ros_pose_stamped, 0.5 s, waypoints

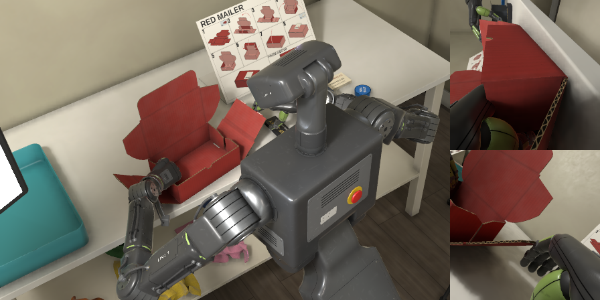R 488 -270 57, 47 33 -82, 68 46 57, 50, tips 15 14 125, 21 79 125, 4 80 125, -12 80 122, -28 82 109. L 541 99 30, 75 -14 -65, 11 99 -9, 0, tips 15 -43 123, 21 -55 126, 1 -52 126, -13 -50 123, -29 -51 110. Base. Camera -654 700 1391, 59 -41 -69, -64 -76 -9
right_pose: {position: {x: 0.4879, y: -0.2698, z: 0.0572}, orientation: {x: 0.446, y: 0.843, z: 0.268, w: 0.135}}
right_gripper: {position: 0.0502}
right_thumb: {thumb_x: 0.0150, thumb_y: 0.0141, thumb_z: 0.1245}
right_index: {index_x: 0.0210, index_y: 0.0791, index_z: 0.1250}
right_middle: {middle_x: 0.0040, middle_y: 0.0795, middle_z: 0.1254}
right_ring: {ring_x: -0.0121, ring_y: 0.0804, ring_z: 0.1217}
right_little: {little_x: -0.0275, little_y: 0.0818, little_z: 0.1093}
left_pose: {position: {x: 0.5411, y: 0.0995, z: 0.0298}, orientation: {x: 0.032, y: 0.907, z: -0.065, w: 0.415}}
left_gripper: {position: 0.0000}
left_thumb: {thumb_x: 0.0152, thumb_y: -0.0425, thumb_z: 0.1233}
left_index: {index_x: 0.0213, index_y: -0.0549, index_z: 0.1258}
left_middle: {middle_x: 0.0012, middle_y: -0.0518, middle_z: 0.1255}
left_ring: {ring_x: -0.0133, ring_y: -0.0497, ring_z: 0.1230}
left_little: {little_x: -0.0289, little_y: -0.0509, little_z: 0.1101}
base: {forward: 0.0000, left: 0.0000, turn_left: 0.000}

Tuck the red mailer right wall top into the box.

right_pose: {position: {x: 0.4900, y: -0.2518, z: 0.0749}, orientation: {x: 0.431, y: 0.851, z: 0.270, w: 0.130}}
right_gripper: {position: 0.0501}
right_thumb: {thumb_x: 0.0151, thumb_y: 0.0138, thumb_z: 0.1246}
right_index: {index_x: 0.0211, index_y: 0.0797, index_z: 0.1252}
right_middle: {middle_x: 0.0040, middle_y: 0.0796, middle_z: 0.1251}
right_ring: {ring_x: -0.0121, ring_y: 0.0803, ring_z: 0.1217}
right_little: {little_x: -0.0275, little_y: 0.0818, little_z: 0.1096}
left_pose: {position: {x: 0.5397, y: 0.0998, z: 0.0216}, orientation: {x: 0.031, y: 0.902, z: -0.067, w: 0.426}}
left_thumb: {thumb_x: 0.0217, thumb_y: -0.0812, thumb_z: 0.0994}
left_index: {index_x: 0.0189, index_y: -0.0296, index_z: 0.1127}
left_middle: {middle_x: 0.0046, middle_y: -0.0404, middle_z: 0.1188}
left_ring: {ring_x: -0.0107, ring_y: -0.0409, ring_z: 0.1190}
left_little: {little_x: -0.0258, little_y: -0.0477, little_z: 0.1089}
base: {forward: 0.0000, left: 0.0001, turn_left: 0.000}
